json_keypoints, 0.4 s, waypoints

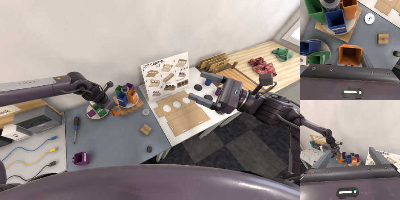R 401 -175 495, 55 83 -7, 83 -55 4, 110. L 505 220 195, 23 -21 -95, -66 -75 1, 55. Base. Camera 127 0 791, 58 -1 -81, -1 -100 0
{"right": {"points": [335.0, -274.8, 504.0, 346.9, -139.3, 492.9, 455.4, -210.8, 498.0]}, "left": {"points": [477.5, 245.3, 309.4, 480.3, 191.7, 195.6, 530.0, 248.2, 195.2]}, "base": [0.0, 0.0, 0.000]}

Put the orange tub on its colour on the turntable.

{"right": {"points": [335.1, -275.0, 504.0, 347.0, -139.5, 492.9, 455.4, -211.0, 497.9]}, "left": {"points": [492.4, 309.9, 340.3, 522.8, 272.2, 226.2, 534.8, 333.2, 226.2]}}
